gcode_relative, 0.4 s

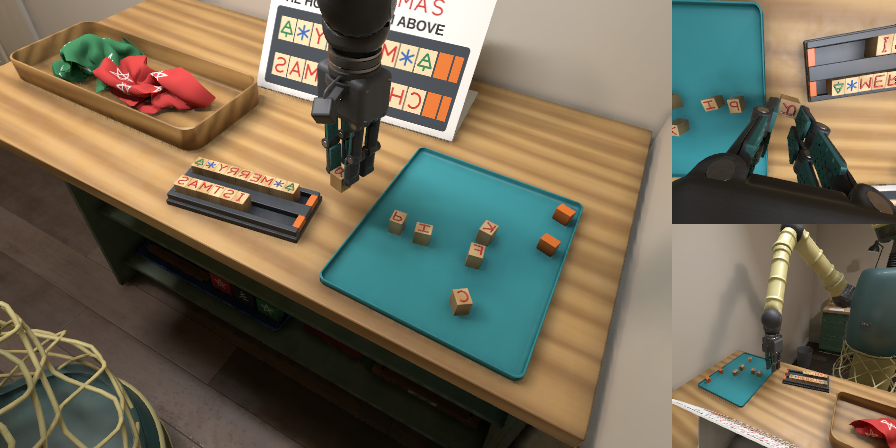R 700 -168 96, 0 0 -100, -19 98 0, 23. Base. Camera 395 -594 523, 38 57 -73, 84 -54 1

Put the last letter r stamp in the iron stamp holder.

G91 G1 X-50.2 Y19.4 Z0.2 A0.2 B0.1 C-32.5 S17.2
